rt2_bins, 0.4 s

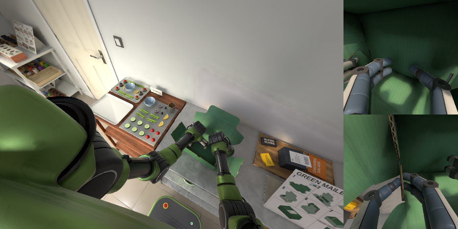R 565 -86 924, 29 -2 -96, 13 99 2, 0, tips 0 -6 145, 12 10 147, -12 9 146. L 568 54 891, 9 -50 -86, 20 86 -48, 34, tips 0 26 145, 12 -26 147, -12 -26 147. Base. Head 29 53. Camera 92 36 1814, 52 29 -80, 49 -87 0

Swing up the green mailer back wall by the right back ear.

0 117 129 116 126 119 126 255 128 128 128 128 128 128 128 128 128 128 128 128 128 128 128 123 128 128 128 128 128 128 128 128 128 128 128 128 128 128
